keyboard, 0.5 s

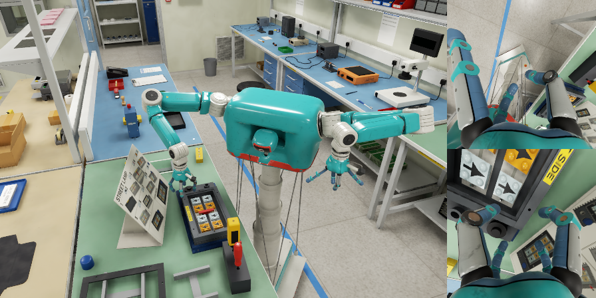R -215 972 1205, 0 100 0, -100 0 0, 82, tips 0 -51 123, 44 0 123, 0 45 123, -46 0 123. L 392 760 956, 0 100 1, -11 1 -99, 22, tips 0 18 123, 95 0 110, 0 -18 124, -96 0 108. Base. Camera 1071, -1 53 85, 100 3 0

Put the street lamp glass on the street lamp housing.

R> a3 f2 w1 x33 thumb 0 17 0 index -9 0 0 middle 0 -10 0 ring 10 0 0
